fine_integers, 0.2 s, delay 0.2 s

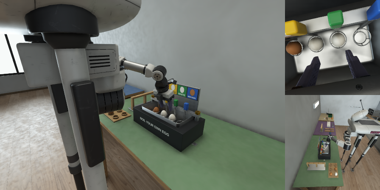R 627 38 940, 32 0 -95, 1 -100 0, 55. Base. Camera 46 -418 1275, 62 71 -33, 76 -66 -1
62678,3835,93997,30956,174,5169,5451,0,0,0

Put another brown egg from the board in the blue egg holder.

58042,13519,96404,30939,5522,4324,5451,-11,-15,1
